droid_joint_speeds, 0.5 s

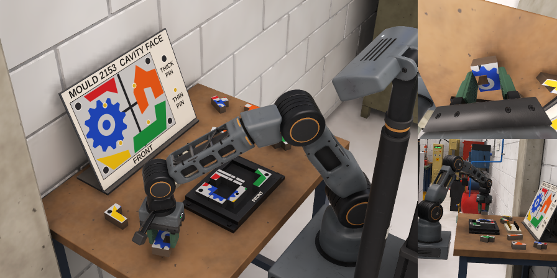R joints -47 24 94 0 62 -65, 386 347 59, 0 0 -100, 93 37 0, 43. Torso joints 384. Base. Camera -335 1098 1165, 48 -63 -62, -80 -60 -2

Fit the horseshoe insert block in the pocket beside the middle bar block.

[0.15, -0.25, 0.27, 0.00, -0.01, 1.38, 0.66, 0.000, 0.000, 0.000, 0.000]
